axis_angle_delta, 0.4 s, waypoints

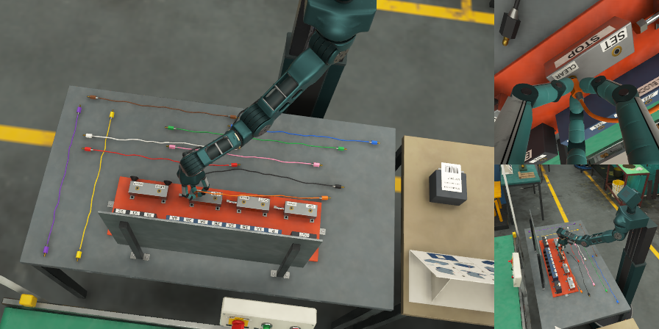R 478 -374 71, 30 17 -94, 81 48 34, 10, tips 0 -13 152, 11 6 152, -11 7 152. Base. Camera 1121 -225 1927, -39 1 -92, -12 99 6

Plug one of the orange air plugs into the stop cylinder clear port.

position: 0.2 0.0 -0.2; rotation: -0.07 -0.98 0.18 0.1; gripper: 1.8; thumb: 0.0 2.4 -1.6; index: -2.9 -1.7 -2.3; middle: 2.8 -1.6 -2.2
base: 0.0 0.0 0.0
